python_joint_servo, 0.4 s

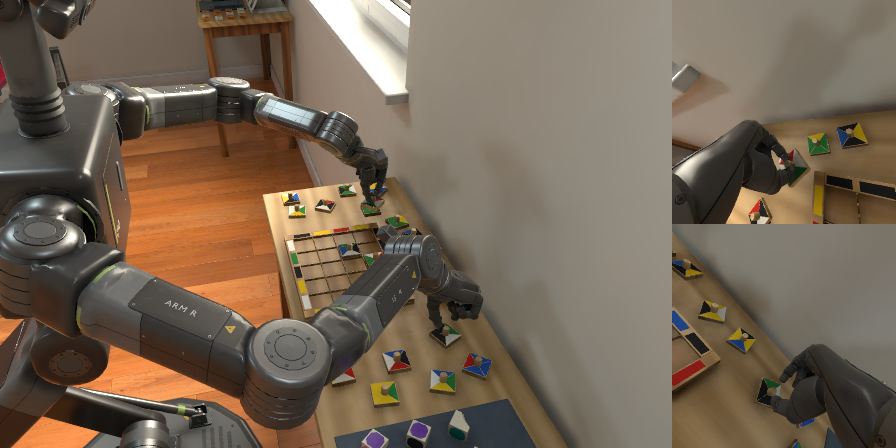R joints 79 35 -84 81 56 -54 38, 625 -156 52, 0 -1 -100, 96 26 0, 11, tips 15 28 124, 15 65 125, 6 43 74, -10 40 66, -22 39 59. L joints 78 38 -79 90 40 -88 87, 594 234 81, 1 -1 -100, -81 -58 0, 1, tips 15 -36 124, 16 -59 126, 7 -44 66, -10 -41 59, -21 -40 53. Torso joints 254. Base. Camera 275 -806 781, 17 79 -58, 97 -22 -1
right.servo_j([1.377, 0.616, -1.471, 1.406, 0.981, -0.941, 0.661])
right.gripper.move(0.011)
right.move_thumb(0.015, 0.028, 0.124)
right.move_index(0.015, 0.065, 0.125)
right.move_middle(0.006, 0.043, 0.074)
right.move_ring(-0.010, 0.040, 0.066)
right.move_little(-0.022, 0.039, 0.059)
left.servo_j([1.354, 0.663, -1.379, 1.577, 0.693, -1.536, 1.525])
left.gripper.move(0.001)
left.move_thumb(0.015, -0.036, 0.124)
left.move_index(0.016, -0.059, 0.126)
left.move_middle(0.007, -0.044, 0.066)
left.move_ring(-0.010, -0.041, 0.059)
left.move_little(-0.021, -0.040, 0.053)
torso.move(0.254)
base.move(0.000, 0.000, 0.000)

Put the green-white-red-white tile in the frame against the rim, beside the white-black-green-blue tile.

right.servo_j([1.377, 0.616, -1.471, 1.405, 0.980, -0.941, 0.661])
right.move_index(0.015, 0.066, 0.125)
right.move_middle(0.006, 0.044, 0.075)
right.move_ring(-0.010, 0.041, 0.065)
right.move_little(-0.021, 0.039, 0.059)
left.servo_j([1.359, 0.495, -1.407, 1.605, 0.772, -1.969, 2.097])
left.gripper.move(0.000)
left.move_thumb(0.016, -0.042, 0.122)
left.move_index(0.017, -0.052, 0.124)
left.move_middle(0.007, -0.045, 0.064)
left.move_ring(-0.011, -0.042, 0.058)
left.move_little(-0.021, -0.041, 0.053)
